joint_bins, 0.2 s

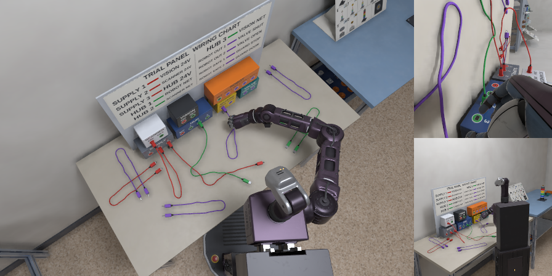R joints 77 28 -92 90 106 -32 -99, 534 80 85, 61 41 -68, -61 79 -7, 17, tips 13 19 104, 13 60 105, 5 37 62, -8 33 55, -18 33 50. Torso joints 659. Base. Camera -67 216 1322, 38 -1 -92, -4 -100 -1

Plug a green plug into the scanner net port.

128 128 128 128 128 128 127 53 128 128 128 128 128 128 128 128 128 128 128 128 128 128 128 128 89 140 120
